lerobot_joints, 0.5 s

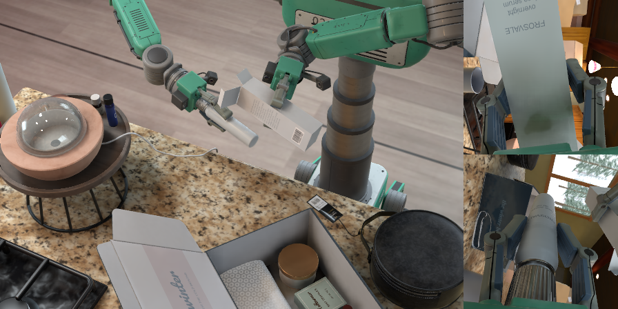R joints 115 59 60 113 10 -22 -7, 520 -153 225, 28 94 -20, 5 19 98, 33. L joints 130 0 66 105 -139 -95 42, 569 -12 347, 99 17 -1, -3 23 97, 52. Torso joints 333. Camera 1538 406 1386, -59 -32 -74, -44 90 -3
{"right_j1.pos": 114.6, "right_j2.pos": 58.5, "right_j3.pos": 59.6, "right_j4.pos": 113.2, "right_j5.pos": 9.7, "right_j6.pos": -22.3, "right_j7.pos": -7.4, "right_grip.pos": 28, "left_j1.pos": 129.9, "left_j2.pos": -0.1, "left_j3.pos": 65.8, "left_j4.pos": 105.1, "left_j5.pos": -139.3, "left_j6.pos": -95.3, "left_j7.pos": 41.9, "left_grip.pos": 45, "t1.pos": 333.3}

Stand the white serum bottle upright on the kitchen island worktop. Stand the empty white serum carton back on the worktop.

{"right_j1.pos": 138.0, "right_j2.pos": 42.8, "right_j3.pos": 35.7, "right_j4.pos": 110.3, "right_j5.pos": -0.3, "right_j6.pos": -26.2, "right_j7.pos": 12.7, "right_grip.pos": 23, "left_j1.pos": 125.7, "left_j2.pos": 0.8, "left_j3.pos": 69.0, "left_j4.pos": 104.2, "left_j5.pos": -136.2, "left_j6.pos": -94.0, "left_j7.pos": 60.8, "left_grip.pos": 42, "t1.pos": 333.8}
